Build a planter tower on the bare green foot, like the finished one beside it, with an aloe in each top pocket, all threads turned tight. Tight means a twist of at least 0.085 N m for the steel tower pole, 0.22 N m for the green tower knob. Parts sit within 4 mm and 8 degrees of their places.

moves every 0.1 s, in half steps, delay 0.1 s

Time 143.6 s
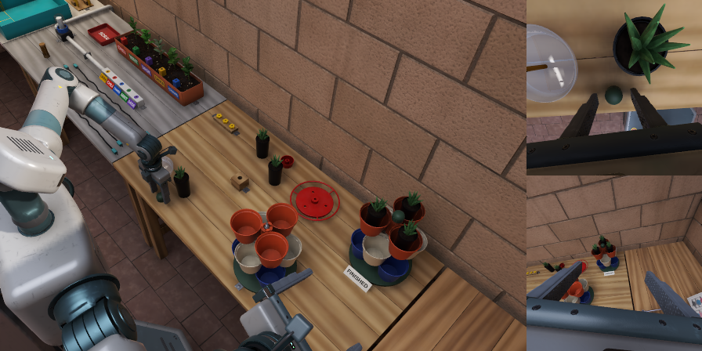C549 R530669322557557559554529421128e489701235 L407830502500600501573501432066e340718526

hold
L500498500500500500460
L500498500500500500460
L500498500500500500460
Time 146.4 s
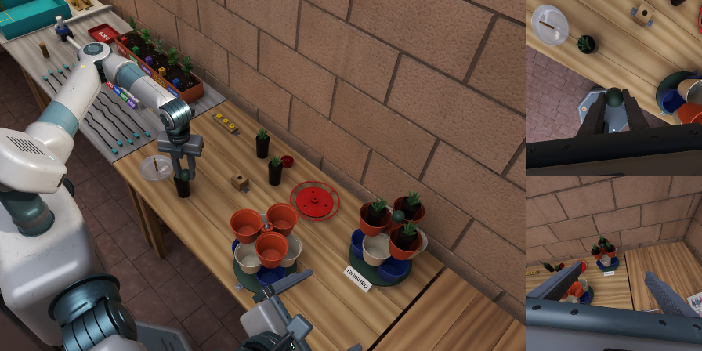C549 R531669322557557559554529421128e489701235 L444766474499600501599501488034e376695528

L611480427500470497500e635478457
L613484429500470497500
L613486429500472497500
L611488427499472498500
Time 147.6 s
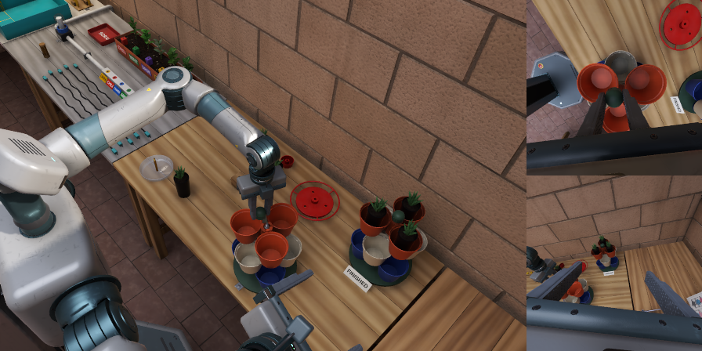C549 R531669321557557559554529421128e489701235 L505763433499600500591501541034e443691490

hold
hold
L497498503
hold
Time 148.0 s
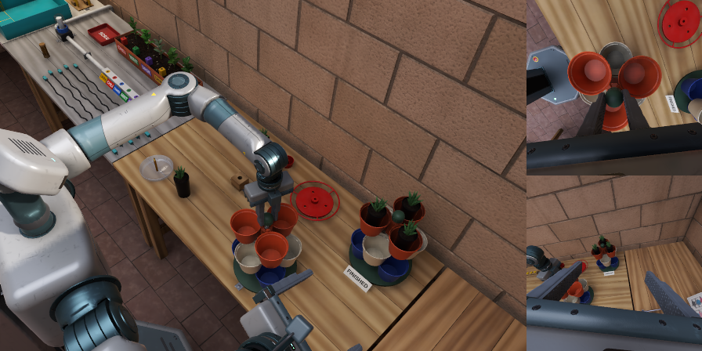C549 R530669322557557559554529421128e489701235 L507764431500600500590500543034e444692488

L499500498
L497506500e503502497
L497514500e503504497
L496518501
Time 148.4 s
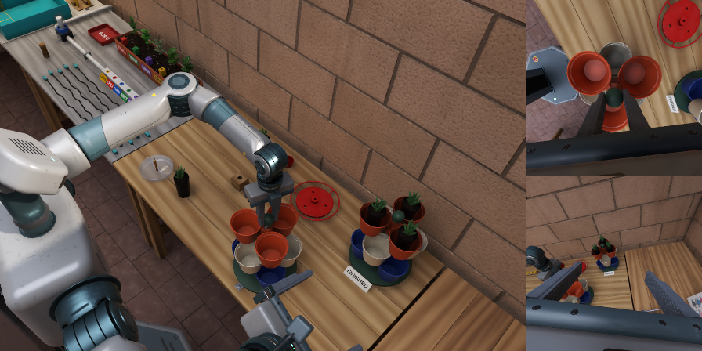C549 R531669321557557560554529421128e489701235 L508765431500600500590500543034e444692488

L496520501
L498520501
L498518501
L498512501
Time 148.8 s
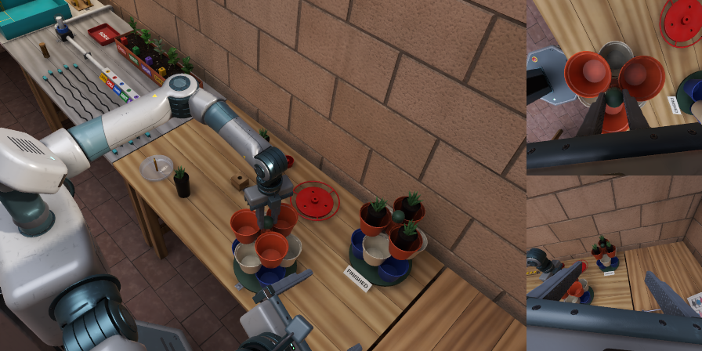C549 R530669322557557559554529421128e489701235 L507769431500600500590500543034e445694488

hold
L498504501
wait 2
L500504500500544500500
L500504500500590500500
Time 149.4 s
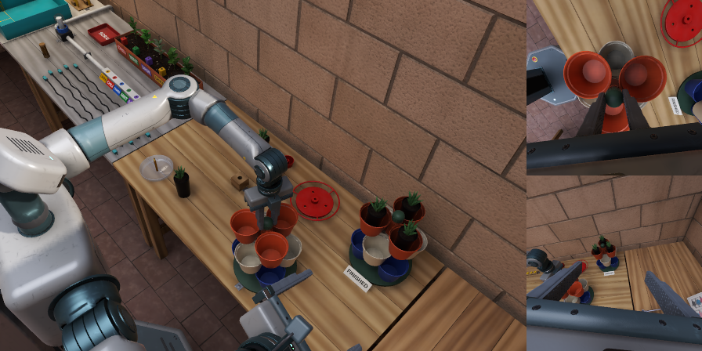C549 R530669321557557559554529421128e489701235 L507769431500600500591500542034e445694488

L500504500499624498500
L500504500499632498500
L500504500500634500500
L502504499500634500500
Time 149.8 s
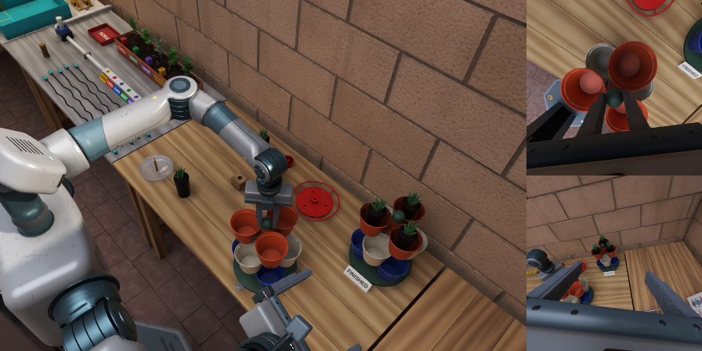C549 R530669322557557559554529421128e489701235 L507769431500600500596500471034e445696488

L502504499500634500500
L502504499500634500500
L500504497500634500500
L500504497500634500500
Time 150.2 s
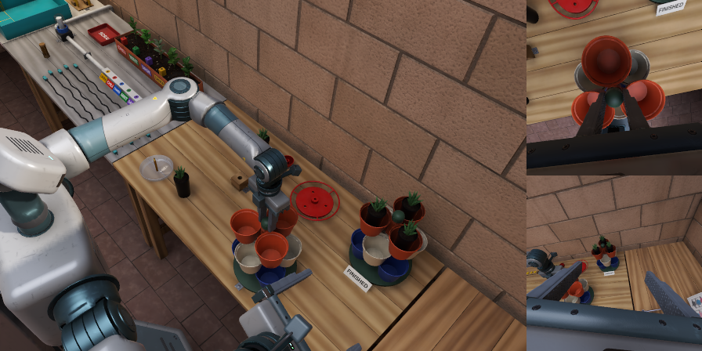C549 R530669322557557559554529421128e489701235 L507769431500600500553500415034e445697488

L500504497500634500500
L500504497500634500500
L500504497500634500500
L499504496500634500500
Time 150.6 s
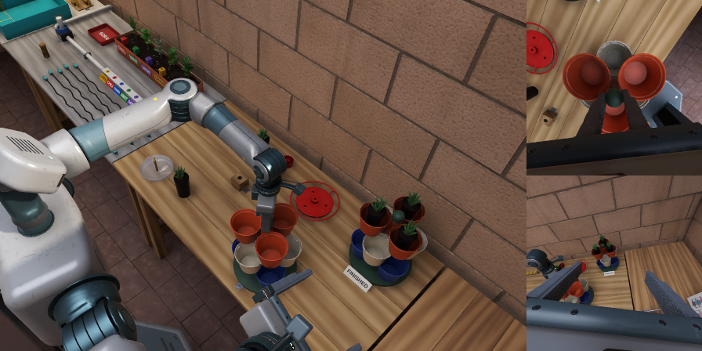C549 R530669322557557559554529421128e489701235 L507769431500600500465500406034e445698489

L497504497500634500500
L497504497500634500500
L497504497500634500500
L497504497500634500500
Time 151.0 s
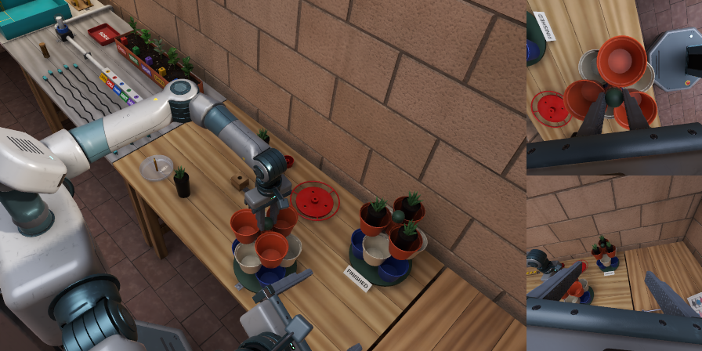C549 R531669322557557559554529421128e489701235 L507769431500600500408500462034e445699489

L497504497500634500500e505498493
L496504498500636500500
L496504498500636500500
L497504500500634500500
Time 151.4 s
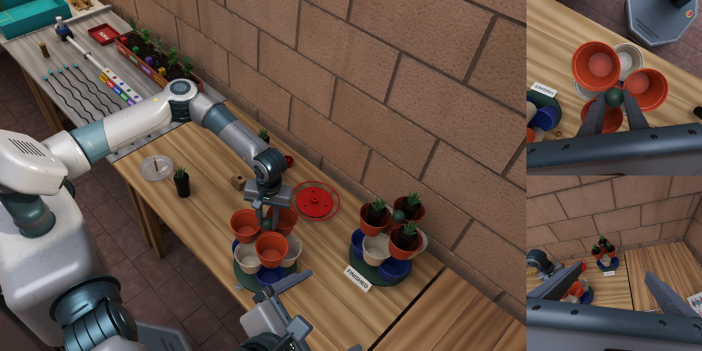C549 R531669321557557559554529421128e489701235 L507769431500600500409500542034e444698489

L497504500500634500500
L497504500500634500500
L497504500500634500500
L497504500500634500500
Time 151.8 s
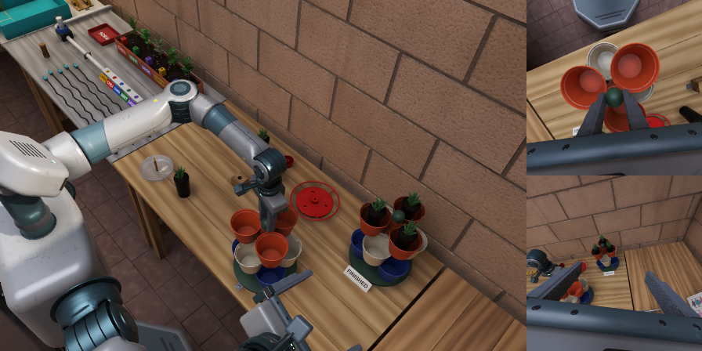C549 R530669321557557559554529421128e489701235 L507769431500600500469500595034e444699489

L498504501500634500500e503502497
L498504501500626500500
L498504501500588500500
L498504501502544499500
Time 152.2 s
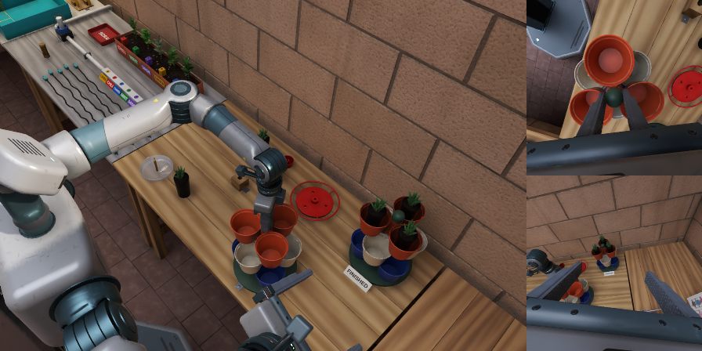C549 R530669322557557559554529421128e489701235 L507769431500600500546500589034e444699489

hold
hold
hold
L498504501500456500513
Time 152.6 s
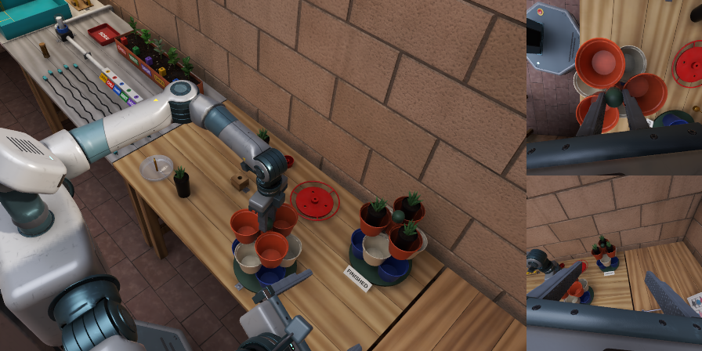C549 R530669321557557559554529421128e489701235 L507769431500600500555500583034e444699489

L498504501500410500500
L498502501502376499500
L497496500502368499500
L494494500502368499500
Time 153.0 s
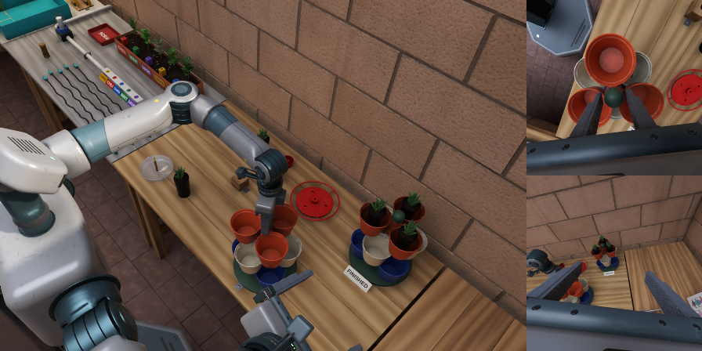C549 R531669322557557559554529421128e489701235 L508770431500600500505500600047e445699489

L494496500500368500500
L496496501499366498500
L498498501499366498500e502496499
L498498501500366500500
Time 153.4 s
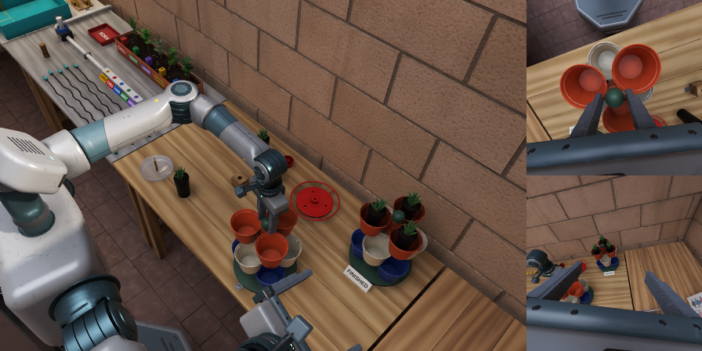C549 R530669321557557559554529421128e489701235 L507770431500600500438500578047e445699489

L497498500500368500500
L497498500500368500500
L497496500502368499500
L497496500500366497500
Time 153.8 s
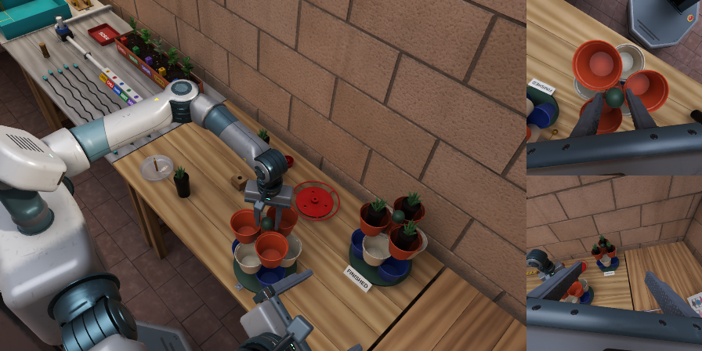C549 R531669321557557559554529421128e489701235 L508770431500600500400500508047e445699488

L497496500500366497500e500492497
L497498500499366498500
L497496500500368500500
L497496500500368500500
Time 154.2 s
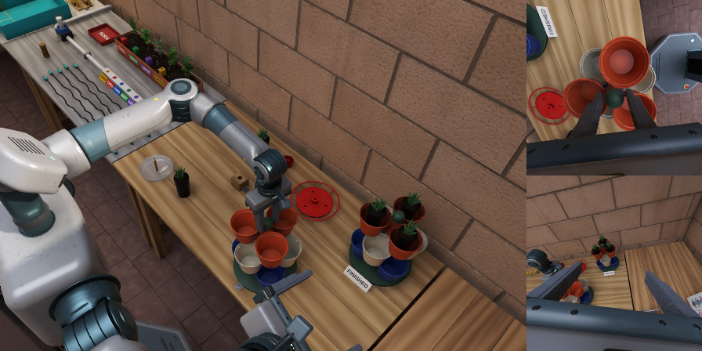C549 R531669322557557559554529421128e489701235 L508770431500600501427501432047e445698488

L497496500500368500500
L497498500499366498500
L497498500500366497500
L496498501502366499500
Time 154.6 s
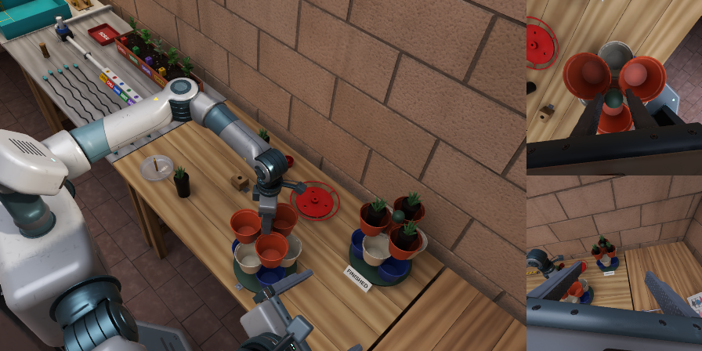C549 R531669321557557559554529421128e489701235 L508769431500600500511500401047e445697488

L497496503500368500500
L497496500500368500500
L497496500500368500500
L497498500500366500500
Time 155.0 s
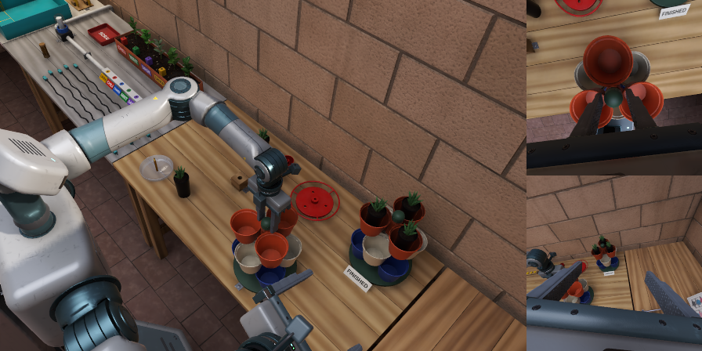C549 R531669321557557559554529421128e489701235 L508769431500600500574500433047e445696488

L497498500500366500500
L497498500500366500500
L497496500502382499460e503486495
L496498501502460499460
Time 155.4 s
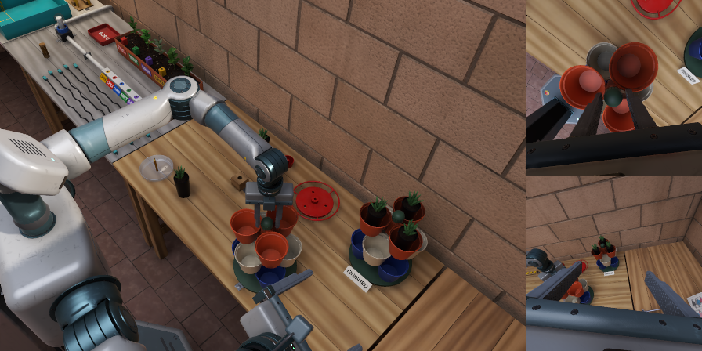C549 R531669322557557559554529421128e489701235 L508769431500600500600500509047e445695488

L497498500500546500464
L498498501500608500500
L498498501500628500500
L498498501499634498500
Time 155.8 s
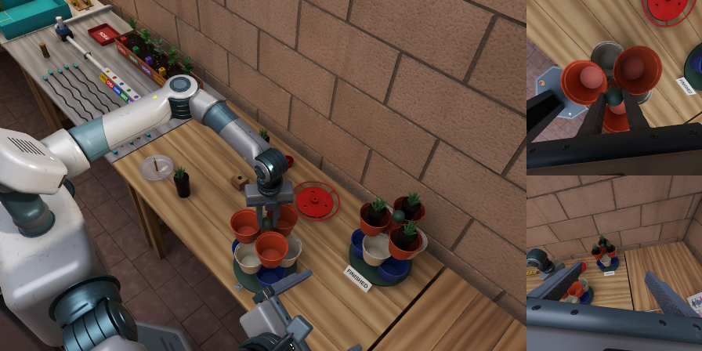C549 R530669322557557559554529421128e489701235 L507769431500600501600500494035e445695488

L498498501500634500500
L500498500500634500500
L501498502500634500500
L501498502500634500500
